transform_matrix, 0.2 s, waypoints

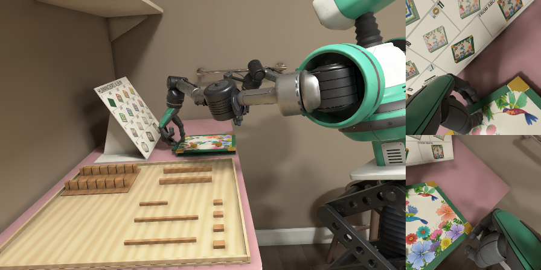R 578 12 83, -2 17 -98, 91 -40 -9, 4, tips 16 33 124, 16 60 125, 6 44 75, -10 40 66, -22 39 59. L 710 206 33, -30 -25 -92, -72 -58 39, 20, tips 15 -29 124, 24 -64 125, 6 -65 125, -10 -40 66, -21 -39 59. Base. Camera -300 965 385, 73 -64 -26, -67 -74 -7
right matrix: 0.409 0.912 -0.025 0.578 0.901 -0.398 0.174 0.012 0.149 -0.093 -0.984 0.083; gripper: 0.004; thumb: 0.016 0.033 0.124; index: 0.016 0.060 0.125; middle: 0.006 0.044 0.075; ring: -0.010 0.040 0.066; little: -0.022 0.039 0.059
left matrix: 0.632 -0.716 -0.296 0.710 -0.775 -0.580 -0.252 0.206 0.009 0.389 -0.921 0.033; gripper: 0.020; thumb: 0.015 -0.029 0.124; index: 0.024 -0.064 0.125; middle: 0.006 -0.065 0.125; ring: -0.010 -0.040 0.066; little: -0.021 -0.039 0.059
base: 0.000 0.000 0.000

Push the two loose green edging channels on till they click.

right matrix: 0.528 0.847 0.051 0.564 0.827 -0.527 0.196 0.021 0.194 -0.061 -0.979 0.071; thumb: 0.015 0.033 0.124; index: 0.015 0.061 0.125; little: -0.021 0.039 0.059
left matrix: 0.653 -0.700 -0.290 0.710 -0.758 -0.599 -0.260 0.203 0.008 0.389 -0.921 0.032; gripper: 0.021; thumb: 0.015 -0.028 0.125; ring: -0.010 -0.040 0.065; little: -0.022 -0.039 0.059
